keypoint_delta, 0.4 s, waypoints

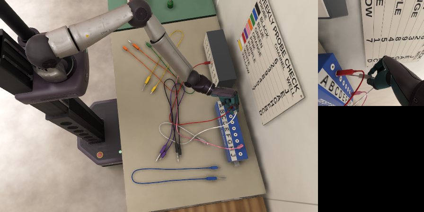R 280 1008 324, 41 52 -75, 89 -42 20, 1, tips 10 35 125, 16 57 127, 7 45 62, -10 43 56, -22 42 51. Base. Camera 1168, -5 94 33, 100 5 0

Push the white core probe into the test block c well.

R500464501504498500496502498t505514496i502485495m500500500r500500500l501499501 B500500500
